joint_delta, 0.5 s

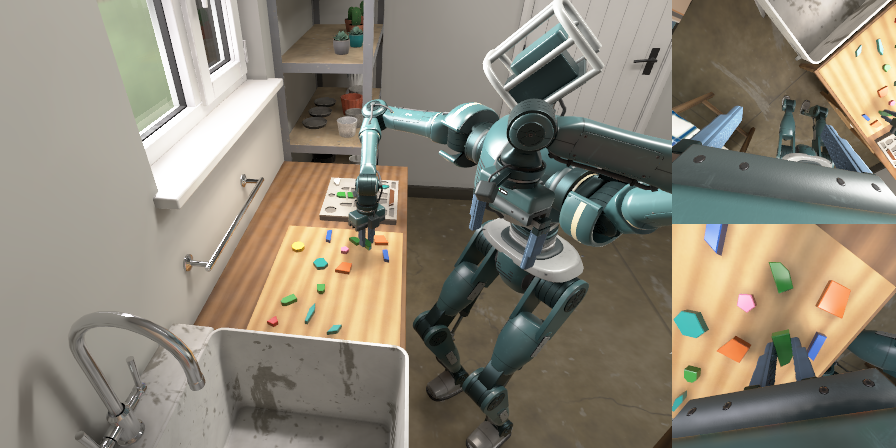R joints 86 69 -111 124 -106 71 141, 340 -283 77, -1 0 -100, -99 -13 0, 22. L joints 149 48 -118 102 -50 101 -132, 381 239 451, 0 0 -100, 0 -100 0, 110. Torso joints 401. Base. Camera 867 614 887, -35 -74 -58, -90 44 -3

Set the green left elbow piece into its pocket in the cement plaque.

R479743515498509487431478
